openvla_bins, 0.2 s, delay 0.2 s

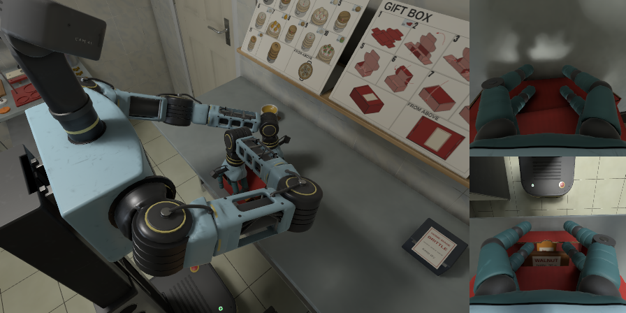R -13 113 955, -11 75 66, -59 -58 56, 45, tips 18 -31 131, 19 30 131, -19 31 131, -19 -30 131. L 151 59 1070, 16 75 64, 57 46 -68, 40, tips 18 28 131, 19 -28 131, -19 -28 131, -19 28 131. Base. Camera 1703, -6 -66 -75

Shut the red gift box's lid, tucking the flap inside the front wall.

130 134 136 136 138 120 102 128 128 128 128 128 128 128 128 128 128 128 128 128 128 128 128 128 128 90 128 128 128 128 128 128 128 128 128 128 128 128 128 128 128
